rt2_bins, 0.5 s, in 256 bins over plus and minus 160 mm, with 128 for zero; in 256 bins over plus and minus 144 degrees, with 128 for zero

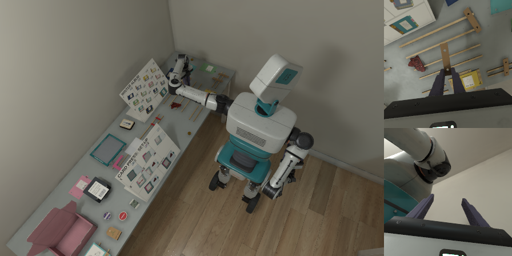R 116 -242 250, 41 18 89, 60 -79 -12, 90. L 277 659 128, -1 -8 -100, 98 -18 1, 21. Base. Camera -709 -121 1487, 42 33 -85, 54 -84 -6

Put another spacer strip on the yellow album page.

0 128 128 128 128 128 128 76 130 113 123 128 128 129 255 128 128 128
